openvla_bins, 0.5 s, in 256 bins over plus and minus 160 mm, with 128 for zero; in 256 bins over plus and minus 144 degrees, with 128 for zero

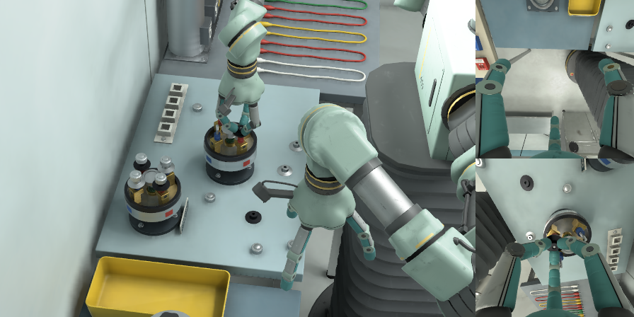R 6 -71 1657, -1 71 70, -61 -56 56, 12, tips 0 -15 146, 12 6 146, -12 6 146. L 122 138 1201, -1 72 70, -40 -64 65, 142, tips 0 82 147, 71 -41 147, -71 -41 147. Base. Camera 1266, 2 -71 -70

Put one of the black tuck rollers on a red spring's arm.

128 131 131 128 128 128 0 128 127 128 129 128 129 127 129 129 128 128 128 128 128 128 255 128 128 128 128 128 128 128 128 128 128 128 128
